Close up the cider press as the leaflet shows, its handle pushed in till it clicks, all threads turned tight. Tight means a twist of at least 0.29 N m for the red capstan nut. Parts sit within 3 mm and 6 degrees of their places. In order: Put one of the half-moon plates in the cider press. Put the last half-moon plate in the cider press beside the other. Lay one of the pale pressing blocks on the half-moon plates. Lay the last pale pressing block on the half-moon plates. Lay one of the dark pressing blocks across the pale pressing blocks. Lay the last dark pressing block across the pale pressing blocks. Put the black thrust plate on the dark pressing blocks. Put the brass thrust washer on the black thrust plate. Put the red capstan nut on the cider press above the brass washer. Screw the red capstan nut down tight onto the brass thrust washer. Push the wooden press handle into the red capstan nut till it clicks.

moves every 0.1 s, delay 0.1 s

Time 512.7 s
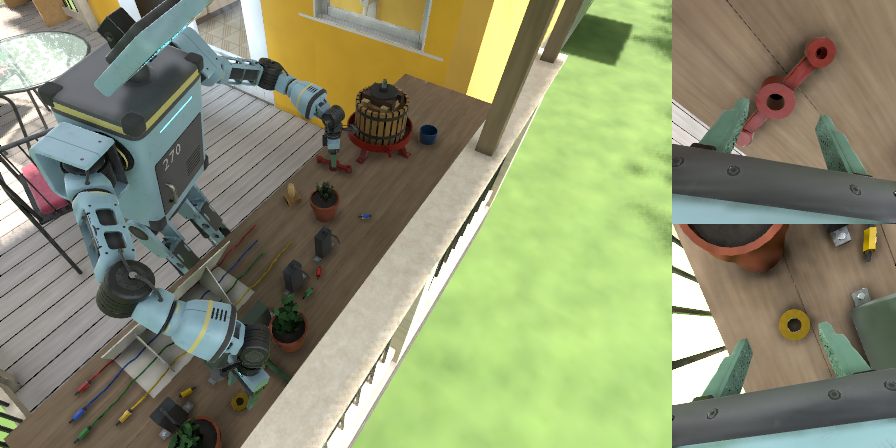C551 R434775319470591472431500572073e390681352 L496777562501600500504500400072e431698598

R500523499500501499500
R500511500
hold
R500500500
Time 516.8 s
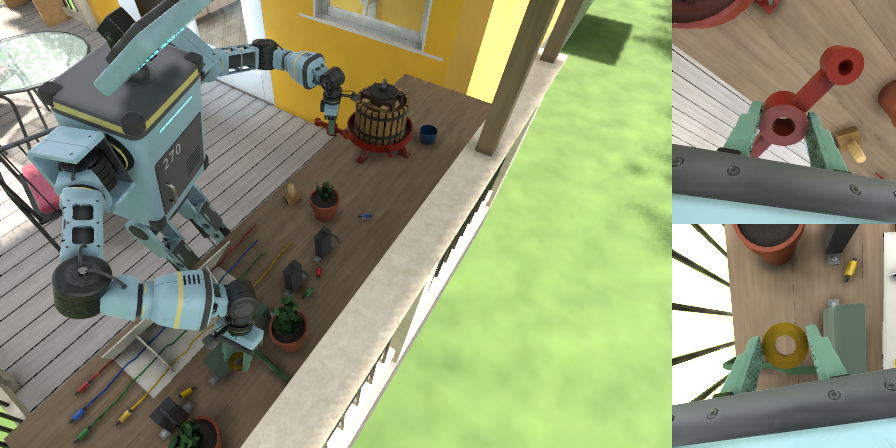C551 R435744334483591463409500542047e376662342 L495737566500600500487500401046e429682607

R513469542500485500500 L498443502500506500500
R514472544500485500500 L498444502500506500500
R514475544500484500500 L498447502500505500500
R514475546500484500500 L498450501499504500500e506484498
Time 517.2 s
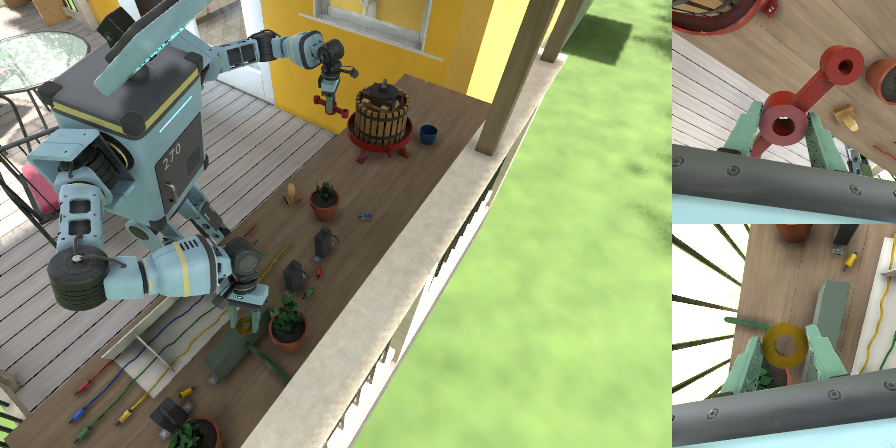C551 R441730352492591460402500519047e379656344 L494713567500600501478501402046e431675608

R514476546500485500500 L498465501e504484499
R514478547500485500500 L498481502500501500500e502489500
R514479548500484501500 L499492501e501495500
R514480548500485501500 L500497500
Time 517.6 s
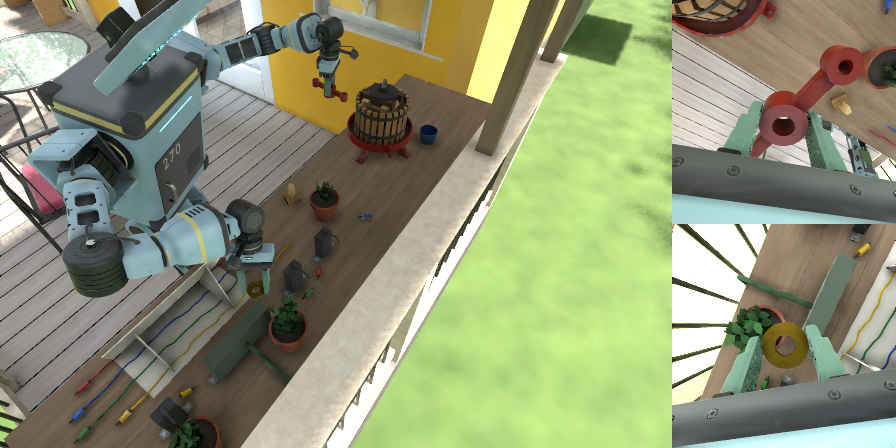C551 R447720373502591459400501495047e388650349 L493697568500600500474500403046e432669607

R515483546500488500500e527487521
R513489543501492500500e527489523
R509497532501496500500
R505505520
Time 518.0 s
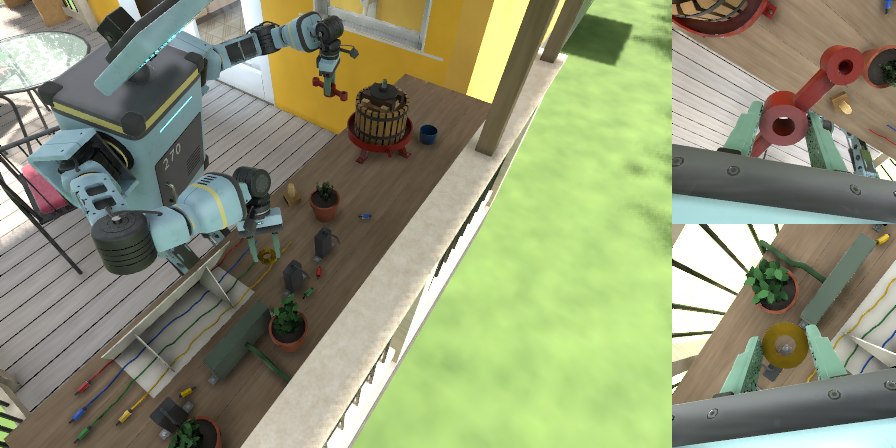C551 R454712394509591460403500477047e400645358 L493697568500600500474500403046e433669607

R502505509
hold
hold
hold
